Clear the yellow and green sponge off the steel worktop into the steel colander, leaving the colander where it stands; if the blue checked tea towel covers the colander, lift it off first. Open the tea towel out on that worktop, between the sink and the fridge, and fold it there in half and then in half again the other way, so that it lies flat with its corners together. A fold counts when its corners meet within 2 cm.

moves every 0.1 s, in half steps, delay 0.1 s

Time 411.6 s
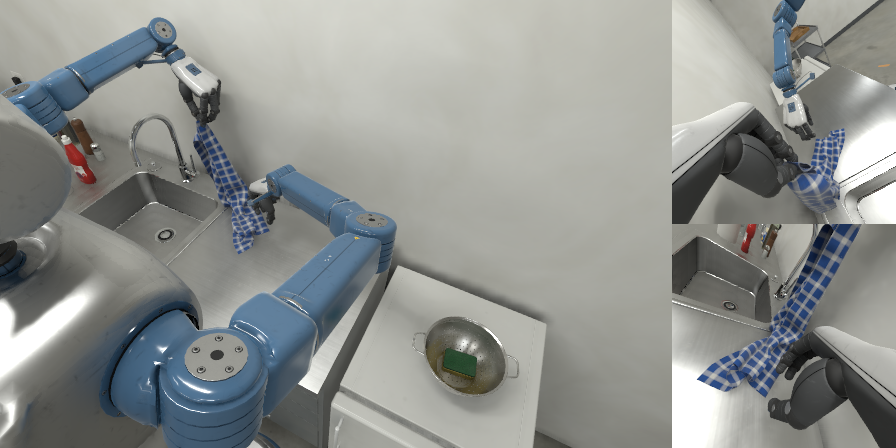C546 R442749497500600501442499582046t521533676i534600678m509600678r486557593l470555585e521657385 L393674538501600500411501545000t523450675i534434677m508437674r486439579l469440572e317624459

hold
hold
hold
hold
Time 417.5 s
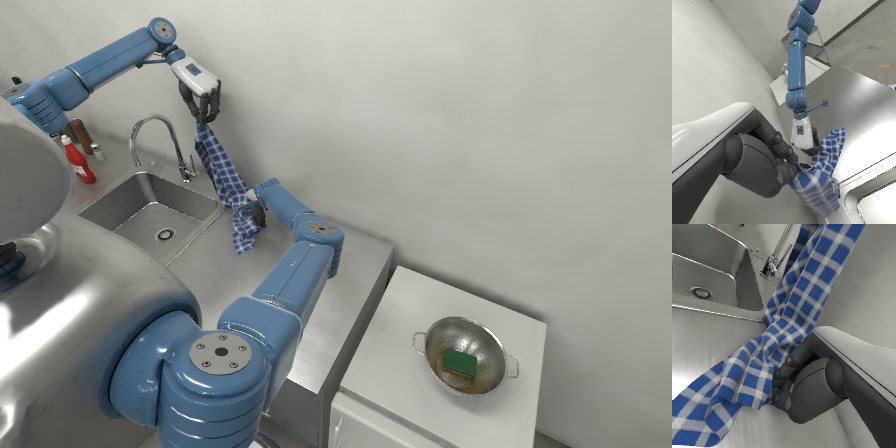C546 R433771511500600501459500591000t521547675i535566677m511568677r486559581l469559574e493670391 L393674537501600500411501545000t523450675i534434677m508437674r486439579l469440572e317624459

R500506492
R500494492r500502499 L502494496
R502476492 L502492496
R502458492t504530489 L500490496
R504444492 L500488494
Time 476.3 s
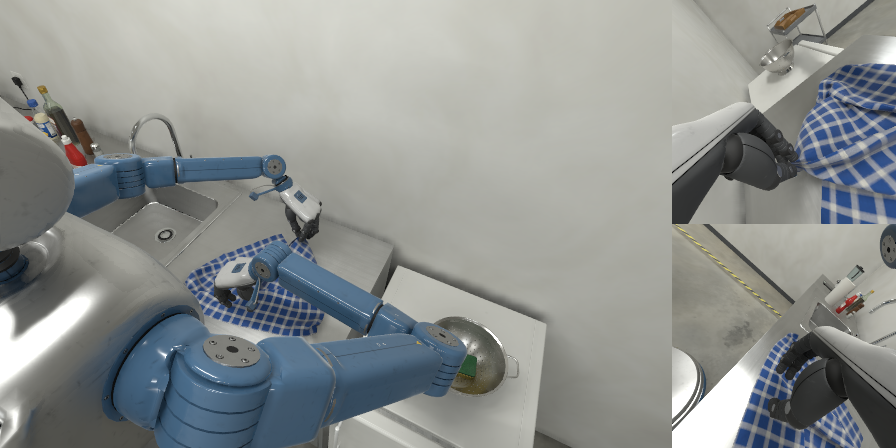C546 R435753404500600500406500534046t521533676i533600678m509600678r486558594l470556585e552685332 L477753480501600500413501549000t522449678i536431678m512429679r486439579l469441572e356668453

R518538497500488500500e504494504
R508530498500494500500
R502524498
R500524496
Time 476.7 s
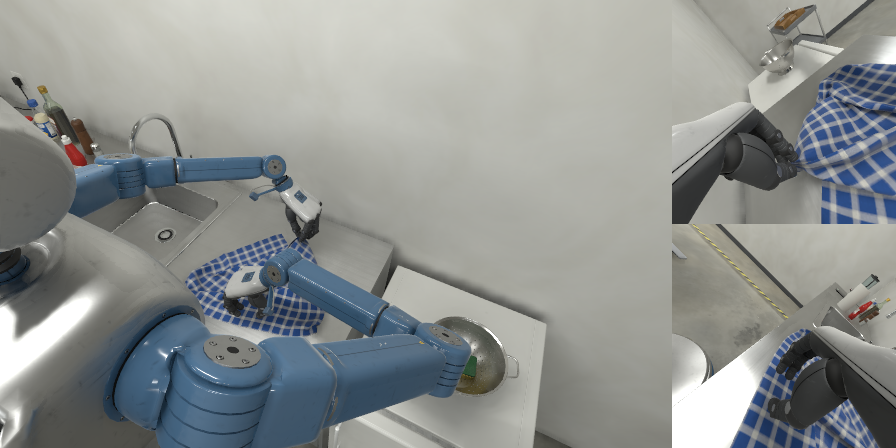C546 R440762403500600500403500524046t521533676i533600678m509600678r486558594l470556585e553684332 L478753480501600500413501549000t522449678i536431678m512429679r486439579l469441572e356669453

R498522496
R498522496
R500522498
R500520500
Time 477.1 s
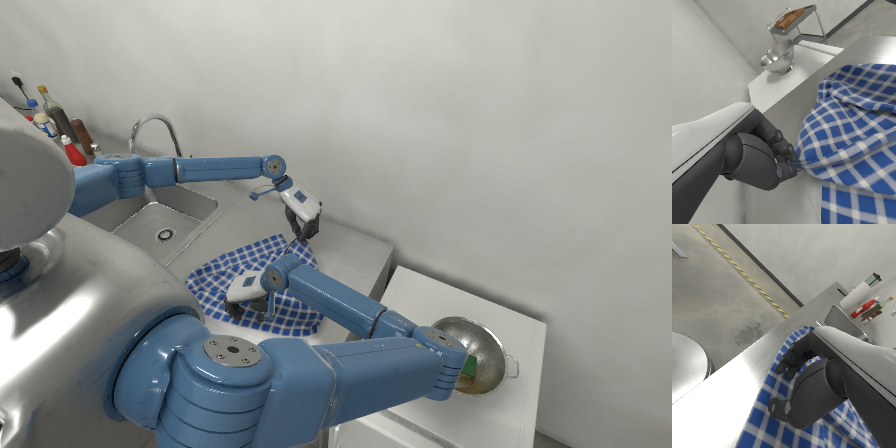C546 R440768403500600500403500524046t521533676i533600678m509600678r486558594l470556585e552686331 L478753480501600500413501549000t522449678i536431678m512429679r486439579l469441572e356669453

R498512498
hold
hold
R498504498t500503500i500498500m500497500
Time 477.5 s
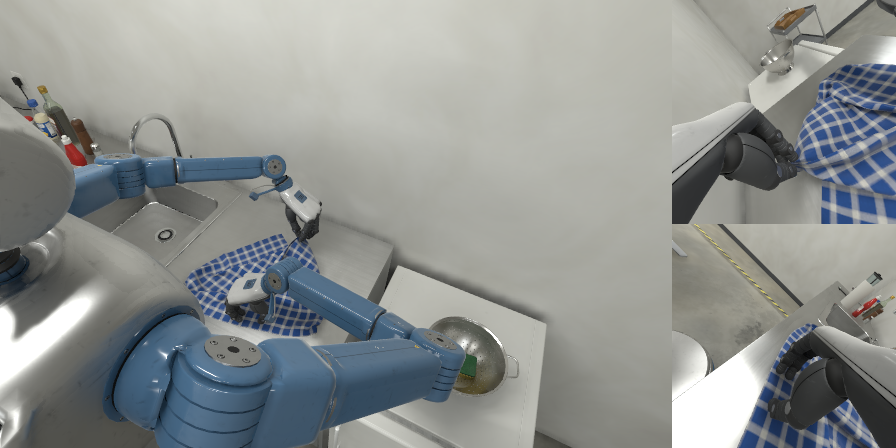C546 R440770403500600500403500524046t521532676i533600678m509600678r486558594l470556585e551687331 L478753480501600500413501549000t522449678i536431678m512429679r486439579l469441572e356669453

Rt500504500i500497500m500496500
R498504498t500505500m500496500
R496504498i500497500m500496500
Rt500505500i500497500m500496500
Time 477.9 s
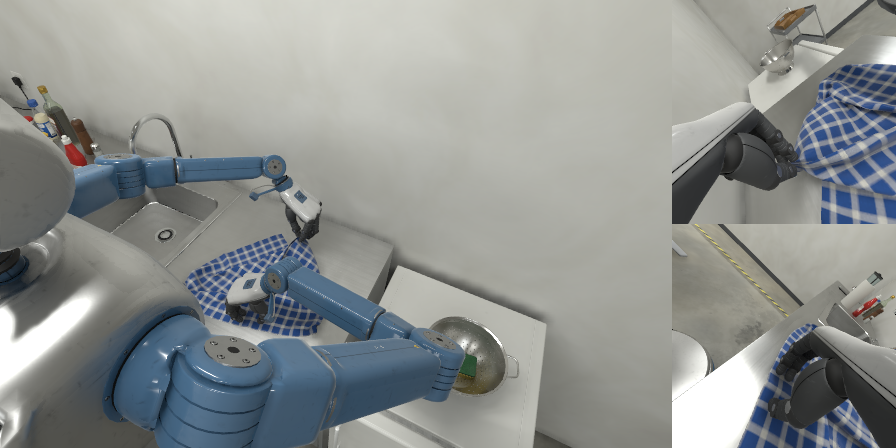C546 R439770403500600500403500524042t521533677i533597678m509596678r486558594l470556585e551687331 L478753480501600500413501549000t522449678i536431678m512429679r486439579l469441572e356669453

R496504498t500505500i500497500m500496500
R496504498t500506499i500497500m500496500
R496506498t500507499i500497500m500496500
R496506498i500497500m500496500
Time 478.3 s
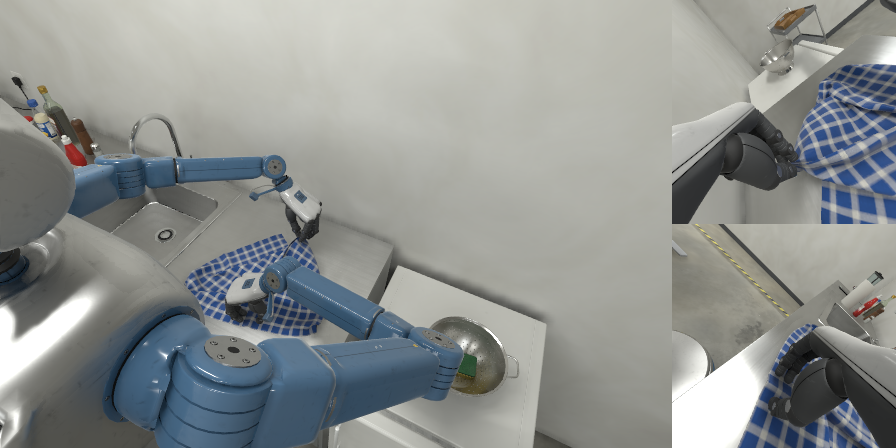C546 R439770403500600500403500524034t521537677i533593677m509590678r486558594l470556585e551687332 L478753480501600500413501549000t522449678i536431678m512429679r486439579l469441572e356669453

R496504498i500497500m500495500
Rt500505500m500495500
R498504498i500497500m500495500
R498504498t500505500m500495500
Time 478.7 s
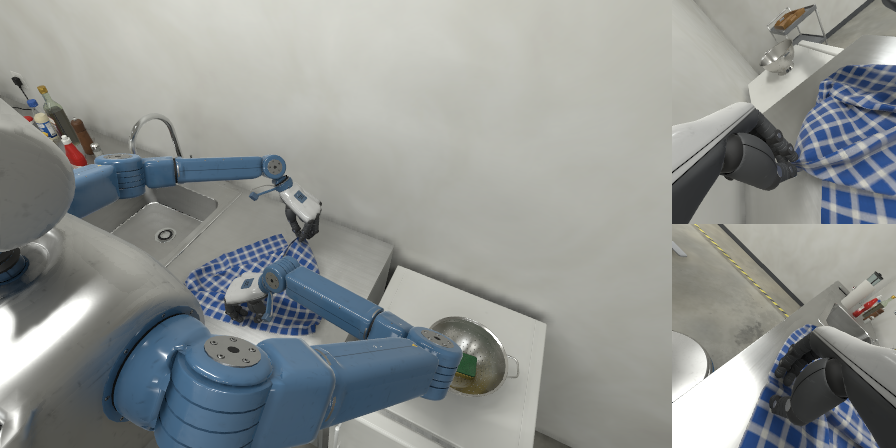C546 R438770403500600500403500524028t521539677i533590677m509585678r486558594l470556585e550687332 L478753480501600500413501549000t522449678i536431678m512429679r486439579l469441572e356669453

R496504498t500506500i500497501m500495500
R496506498t500507500i500497501m500495500
R496506498t500508499i500496500m500495500
R498506498t501508499i500495500m500495500
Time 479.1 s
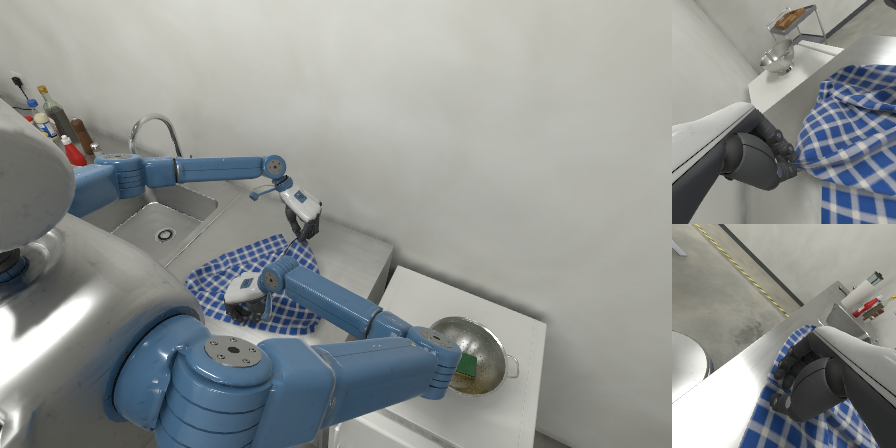C546 R437770403500600500403500524017t521544677i533586678m509578678r486558594l470556585e550688332 L478753480501600500413501549000t522449678i536431678m512429679r486439579l469441572e356669453

Rt501507499i500495500m500495500
Ri500496500m500495500
R502502496t500504500i500495500m500495500 L500496498
R502490496t500504500i500495500m500496500 L500492498500498500500
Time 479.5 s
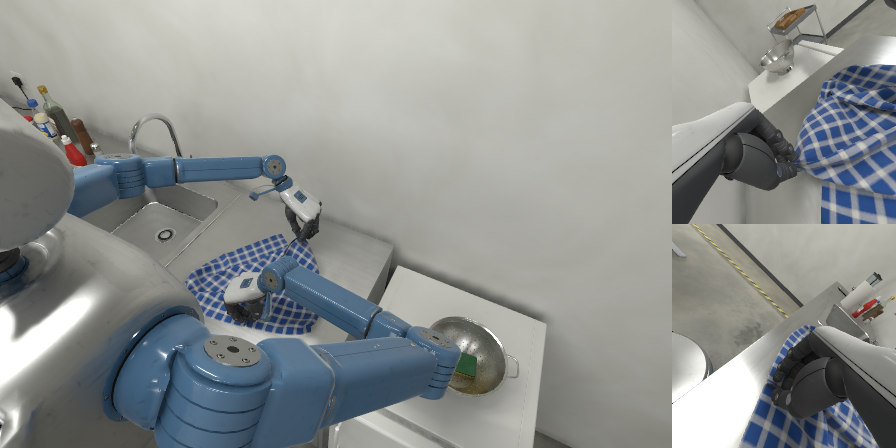C546 R437770404499600500403499524006t521550676i533581678m509573678r486558594l470556585e550688332 L477753480501600500413501549000t522449678i536431678m512429679r486439579l469441572e356669453

R500476496t500504500i500495500 L500486500
R500462498t500505500i500495500 L500480502
R500456498t500505500i500495500 L500476500500498500500
R500454496500502500500t500506500i500494500 L500474500
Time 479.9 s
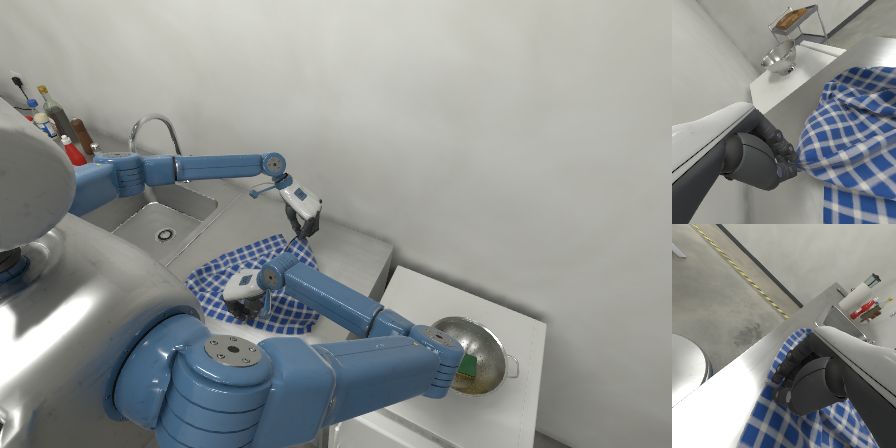C546 R437765403500600500403500524000t521552677i534575679m509571679r486558594l470556585e551686332 L478750480501600500412501548000t522449678i536431678m512429679r486439579l469441572e355668453

R498452494500504500500t500508498i499496499m500495498 L500472502500498500500
R498448494500510500500t502521493i497490496m499489495r500500497l500500497 L500470502500498500500e506484506
R498444490498516500500t503534487i496484493m498483491r500500496l501500496 L500470502500498500500e506482508
R497442488500518500500t504538484i496482492m498481489r500500496 L500474502500498500500
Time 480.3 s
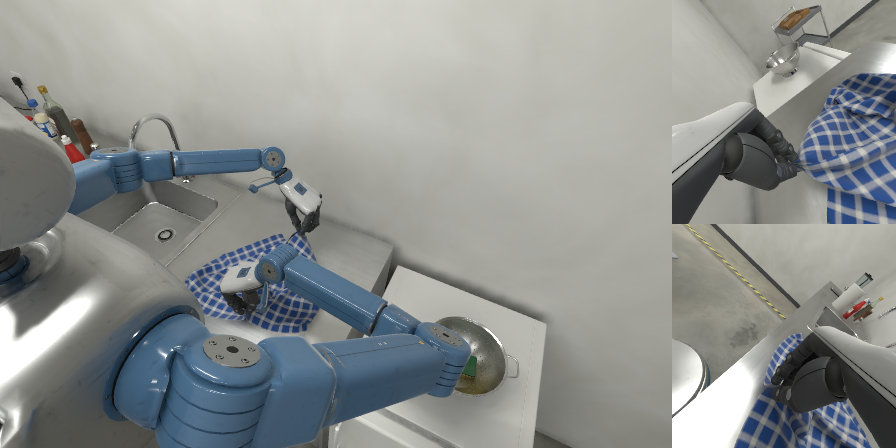C546 R437753402500600500405500531000t522554677i534573678m509572679r486558591l470556582e554683331 L478744481501600500411501546000t522449678i536431678m512429679r486439579l469441572e354664455

R498442490500516500500r500500496l501501496 L498478500
R498450490500514500500r500500496 L498482500
R496462492500512500500t502534485m501489493r500500496l501501497e504488504 L500486500
R498482494r500501496l500501497
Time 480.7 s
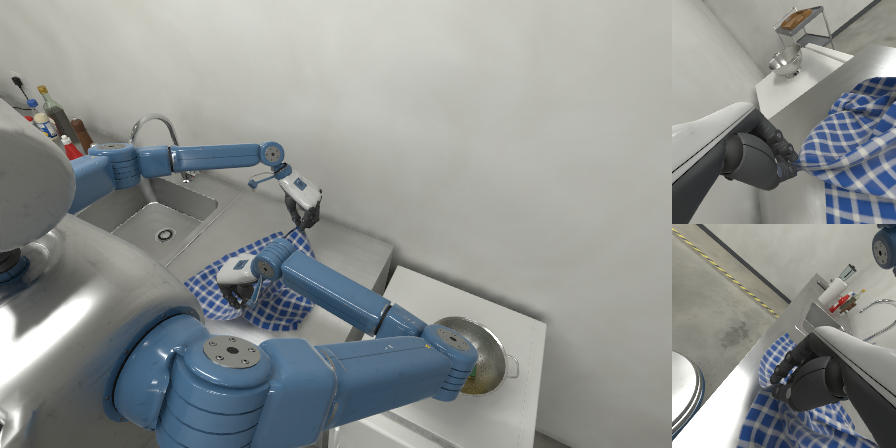C546 R437743401500600501409499541000t524556677i536573678m506564675r486557587l470557578e556682330 L478741482501600500411501546000t522449678i536431678m512429679r486439579l469441572e354662456

R498494498r500501496l500501497 L500496498500498500500
Rr499501496l500501497
Rr499501496l500501497
hold
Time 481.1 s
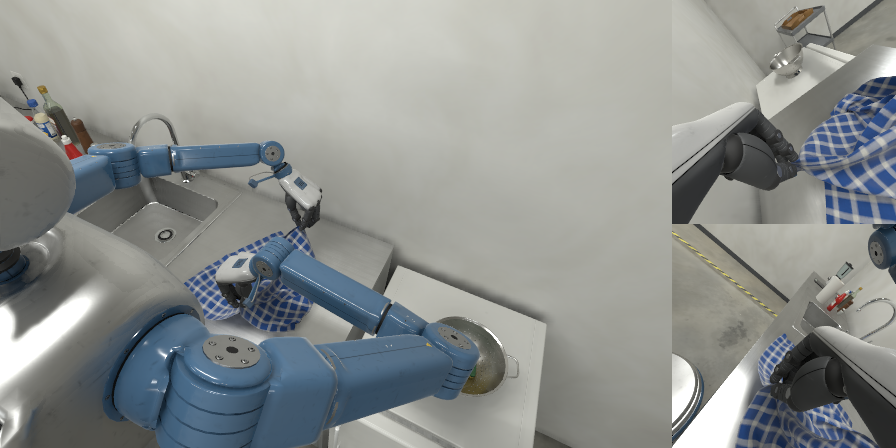C546 R437742401500600501409499542000t526556677i537574679m511566677r486558582l470558575e556681330 L478740482501600499411501545000t522449678i536431678m512429679r486439579l469441572e354662456

Rr500502498l500501498
R500498496l500501499 L498498498
Rr500502499
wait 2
R494482500 L494480502
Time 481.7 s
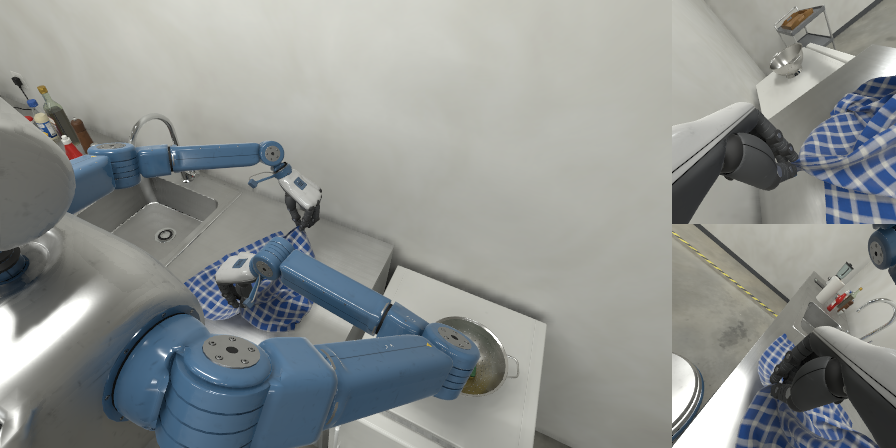C546 R437742401500600501409499542000t526556677i537574679m510566677r486561580l469560572e556681330 L478741482501600499411501545000t522449678i536431678m512429679r486439579l469441572e353662456

R488464503 L488462507
R480446507 L483444513
R476436509498502498500 L481436513
R477430511 L479430517
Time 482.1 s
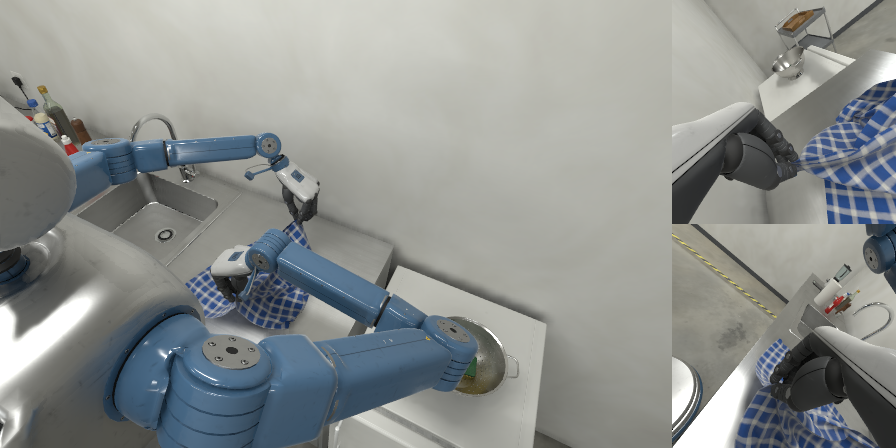C546 R434734402499600501409499542000t526556677i537574679m510566677r486561580l469560572e555679333 L475732484501600500411501545000t522449678i536431678m512429679r486439579l469441572e351659457

R477430511 L479430517e495464512
R477430511 L481430515
R477428511 L481428517
R476430509 L481430515
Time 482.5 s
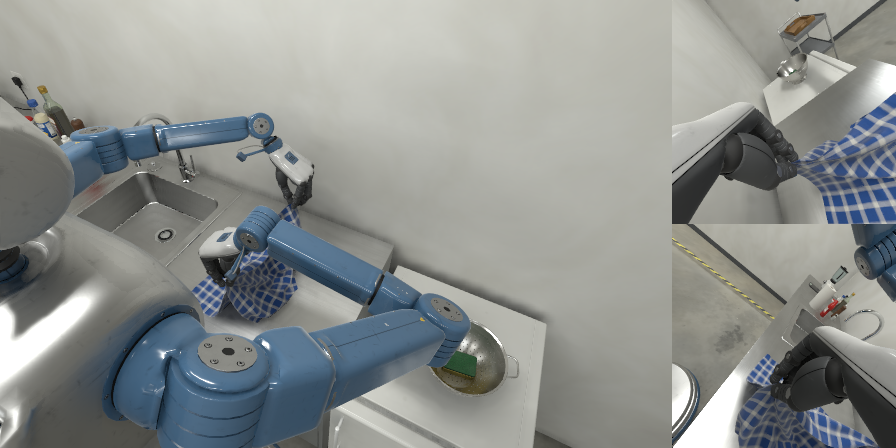C546 R429719405500600500410500543000t526556677i537574679m510566677r486561580l469560572e553675343 L471718488502600500411501545000t522449678i536431678m512429679r486439579l469441572e346652459

R476430509500502500500 L481428517
R478430509 L481430515
R478430511 L483428515e504464510
R478430511 L481430515
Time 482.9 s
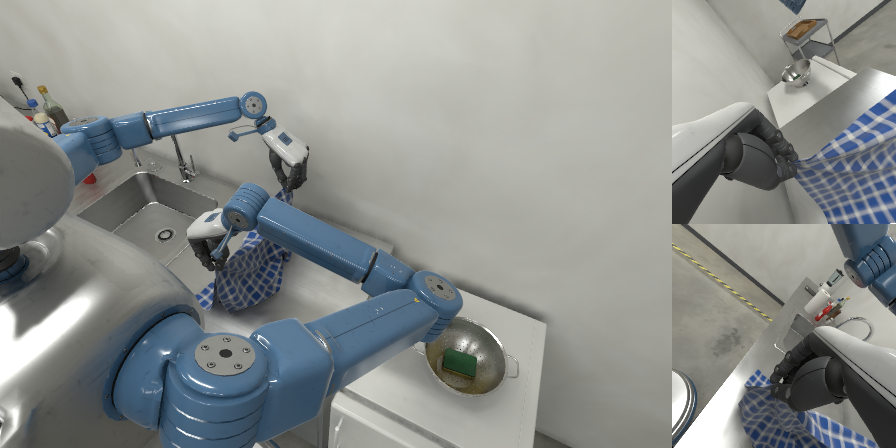C546 R425704408500600500410500544000t526556677i537574679m510566677r486561580l469560572e550669353 L467703492502600500411502545000t522449678i536431678m512429679r486439579l469441572e343646461

R476430509 L481428517
R476428509 L481430515
R478430509500502500500 L483428515
R478430509 L483430515e506466506
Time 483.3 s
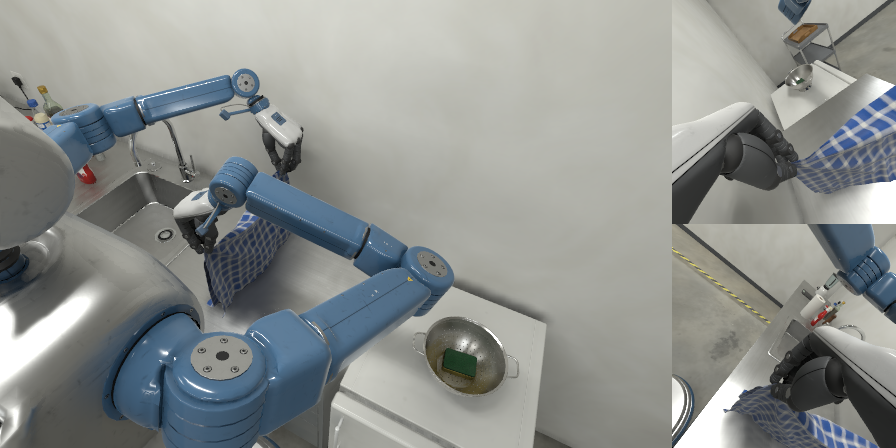C546 R420689411500600500410500544000t526556677i537574679m510566677r486561580l469560572e546662363 L462688496502600500411502545000t522449678i536431678m512429679r486439579l469441572e341639462

R480434509 L483432515
R484446507 L486446511
R490462502 L490462506
R494480498 L496480500
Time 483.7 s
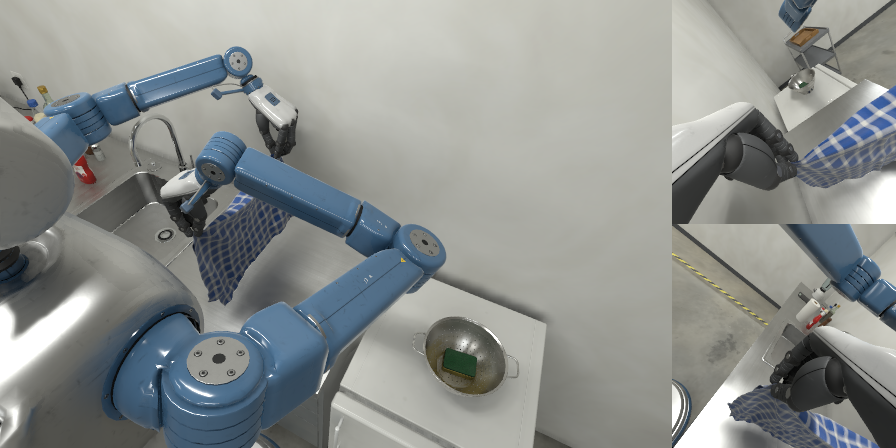C546 R416677414501600500411501545000t526556677i537574679m510566677r486561580l469560572e542654372 L459676499502600499411502545000t522449678i536431678m512429679r486439579l469441572e340632463

R500492498 L500490498
hold
R502498496
hold
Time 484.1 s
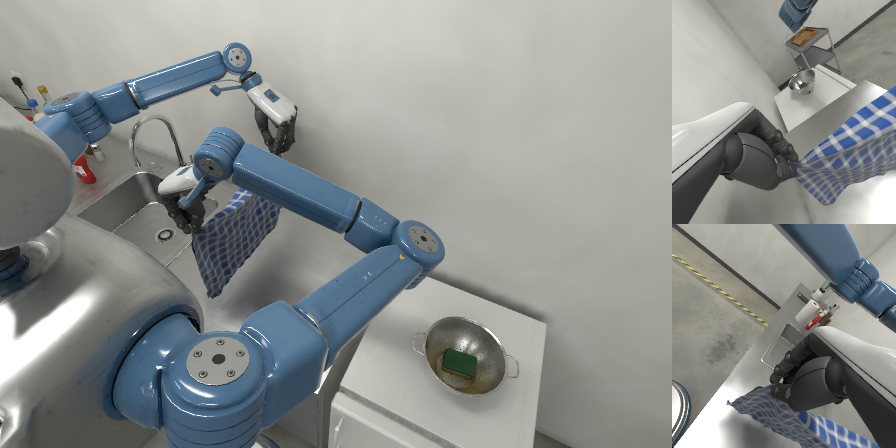C546 R415675414500600500411500545000t526556677i537574679m510566677r486561580l469560572e541652373 L459674500501600499411501545000t522449678i536431678m512429679r486439579l469441572e340631463

hold
hold
hold
hold
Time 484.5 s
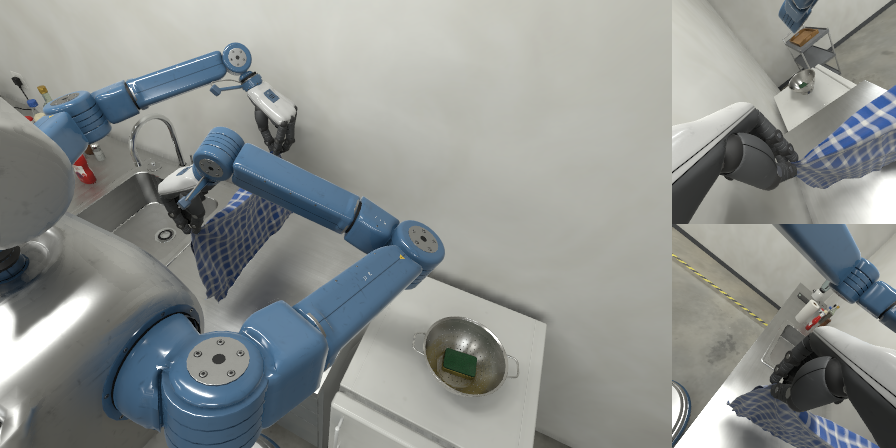C546 R415675414500600500411500545000t526556677i537574679m510566677r486561580l469560572e541652373 L458674500501600499411501545000t522449678i536431678m512429679r486439579l469441572e340631463

hold
hold
L502496494
hold
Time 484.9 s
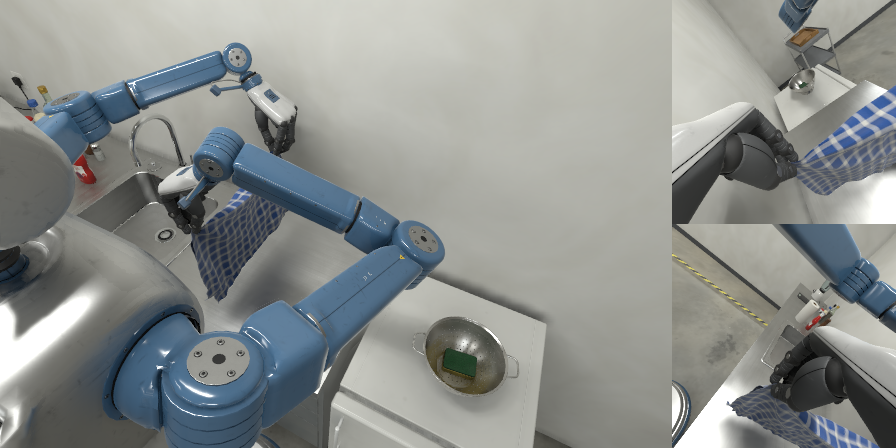C546 R415675414500600500411500545000t526556677i537574679m510566677r486561580l469560572e541652373 L458674500501600499411501545000t522449678i536431678m512429679r486439579l469441572e340631463

hold
hold
hold
hold
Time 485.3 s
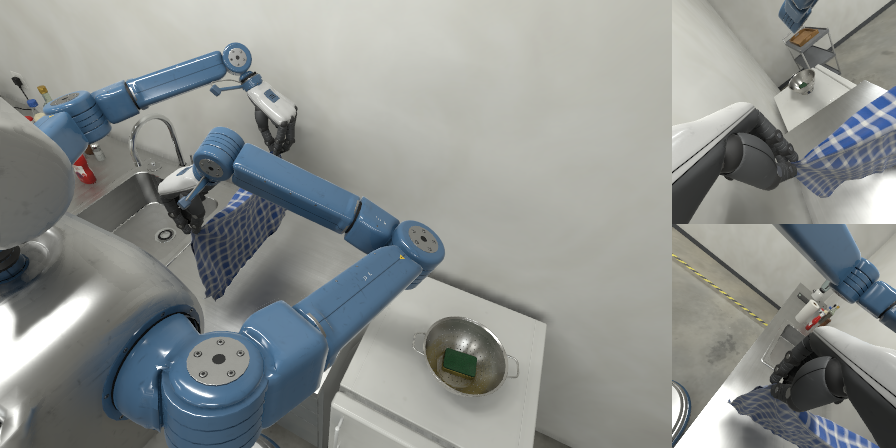C546 R415675414500600500411500545000t526556677i537574679m510566677r486561580l469560572e541652373 L459674499501600499411501545000t522449678i536431678m512429679r486439579l469441572e340631463

hold
hold
hold
hold
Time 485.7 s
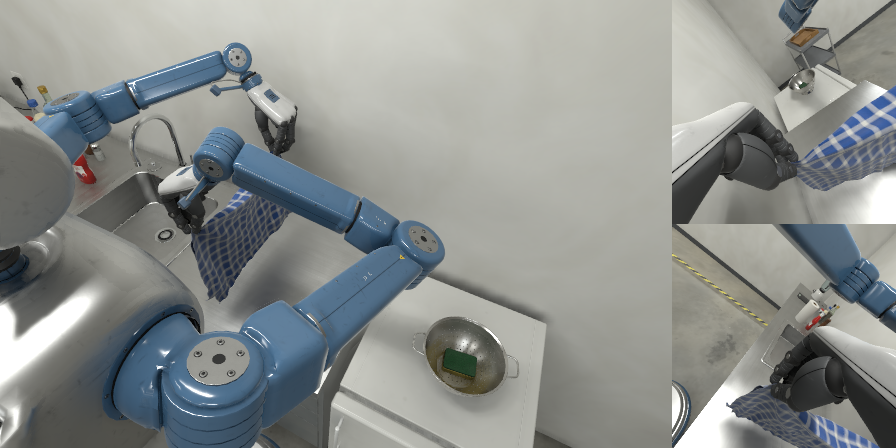C546 R415675414500600500411500545000t526556677i537574679m510566677r486561580l469560572e541652373 L459674499501600499411501545000t522449678i536431678m512429679r486439579l469441572e340631463

hold
hold
hold
hold
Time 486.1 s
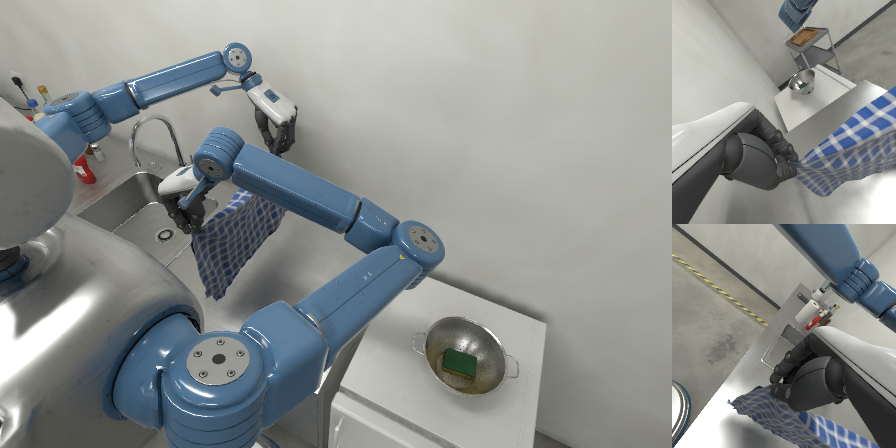C546 R415675414500600500411500545000t526556677i537574679m510566677r486561580l469560572e541652373 L459674499501600499411501545000t522449678i536431678m512429679r486439579l469441572e340631463

hold
hold
hold
hold
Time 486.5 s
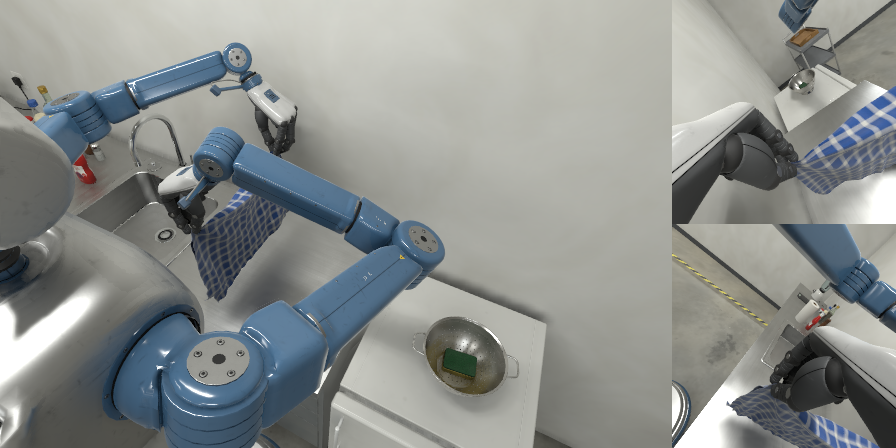C546 R415675414500600500411500545000t526556677i537574679m510566677r486561580l469560572e541652373 L459674499501600499411501545000t522449678i536431678m512429679r486439579l469441572e340631463

hold
hold
hold
hold
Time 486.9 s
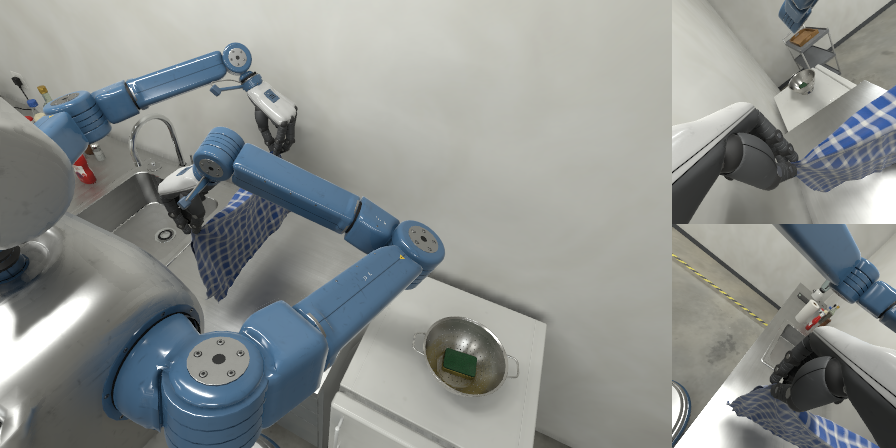C546 R415675414500600500411500545000t526556677i537574679m510566677r486561580l469560572e541652373 L459674499501600499411501545000t522449678i536431678m512429679r486439579l469441572e340631463

hold
hold
hold
hold
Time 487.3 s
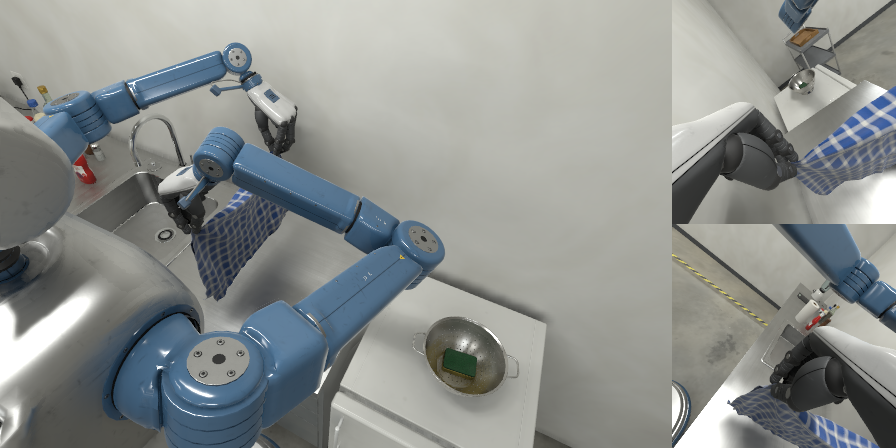C546 R415675414500600500411500545000t526556677i537574679m510566677r486561580l469560572e541652373 L459674499501600499411501545000t522449678i536431678m512429679r486439579l469441572e340631463

R484500505 L486500505
R467504514 L469504516
R451506520 L451506524
R443508525 L443508527e478498497
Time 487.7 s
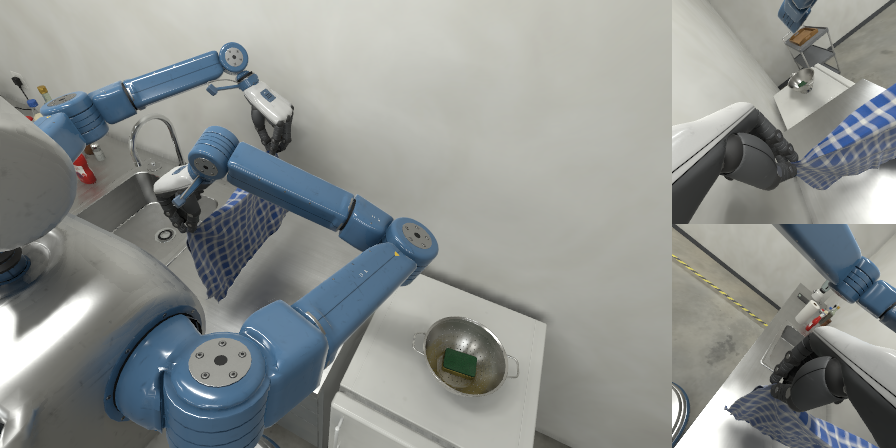C546 R411676416500600500411501545000t526556677i537574679m510566677r486561580l469560572e537652376 L454675502501600500411501545000t522449678i536431678m512429679r486439579l469441572e337632463

R439508527 L441508527e478498497
R441508525 L443508527
R443508525 L443508527
R445506525502502502500 L445506527
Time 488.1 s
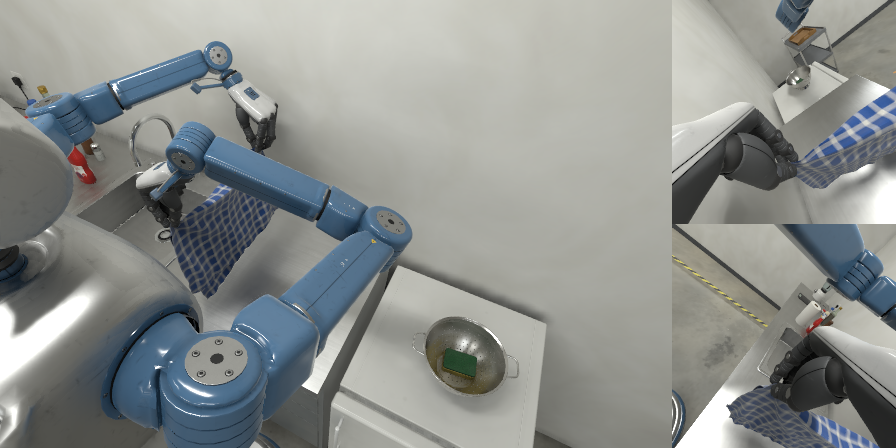C546 R398679423501600499411501545000t526556677i537574679m510566677r486561580l469560572e526653384 L441678509502600499411502545000t522449678i536431678m512429679r486439579l469441572e330632461

R443506525 L445508527
R441508527 L443508527
R441508525e451500524 L443508529e490498498
R441508525e451498522 L441508529e492498500
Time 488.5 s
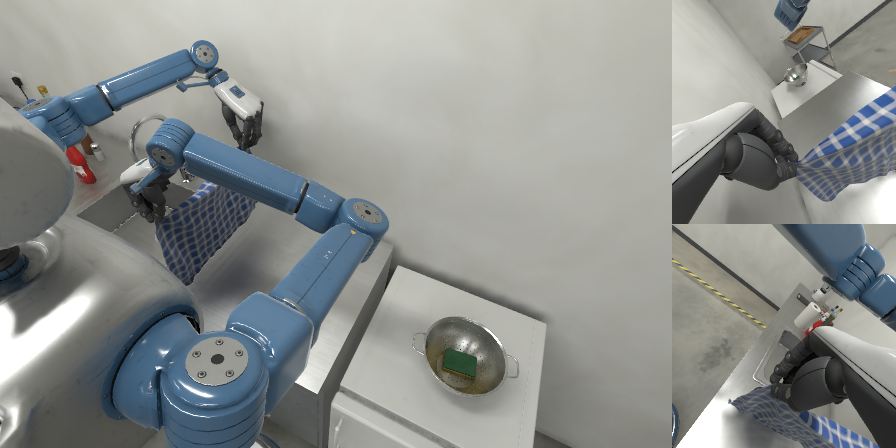C546 R385681429501600499411501545000t526556677i537574679m510566677r486561580l469560572e515653390 L429680515502600499411502545000t522449678i536431678m512429679r486439579l469441572e324634460

R441508525e453488524 L443506527e494498498
R445508525e463462526 L445506527
R455506520e479446523 L455504522
R467502514e485448519 L469504514
